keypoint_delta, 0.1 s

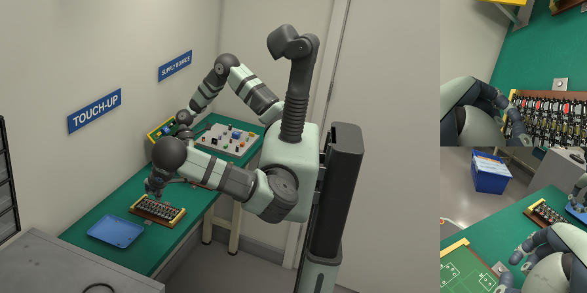R -9 990 1549, 39 92 -9, -23 1 -97, 4, tips 14 27 90, 15 51 92, 6 36 62, -8 34 55. L -135 986 1336, 1 100 -1, 45 -1 -89, 0, tips 15 -32 90, 17 -44 92, 5 -37 57, -8 -35 50. Base. Camera 1049, 4 49 87, 100 -8 0

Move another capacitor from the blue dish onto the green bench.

R500500500501500504499500496t500501500i500500500m499500500r500500499 L526503520497500500503500502t501497498i500504498m500500500r500500500 B500500500
